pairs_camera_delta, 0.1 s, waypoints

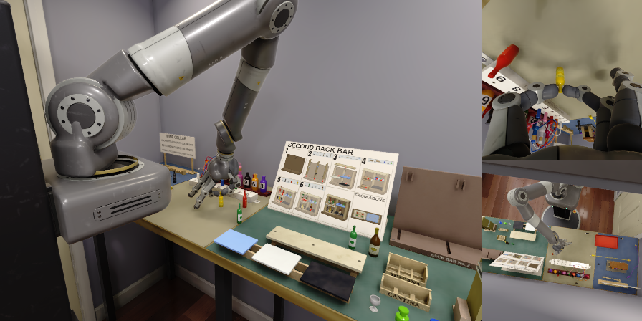R -83 134 950, -15 83 53, -91 9 -41, 6, tips 0 -18 157, 30 97 176, 0 11 160, -30 104 173. Base. Camera 1275, 1 -97 -25

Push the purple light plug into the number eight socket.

position x=+0 y=+0 z=+0 rotation rx=+0.5 ry=+0.0 rz=+0.3 grip=+31 thumb thumb_x=+0 thumb_y=-14 thumb_z=+2 index index_x=+0 index_y=+22 index_z=-14 middle middle_x=+0 middle_y=+15 middle_z=+0 ring ring_x=+0 ring_y=+14 ring_z=-10 | base forward=+0 left=+0 turn_left=+0.0
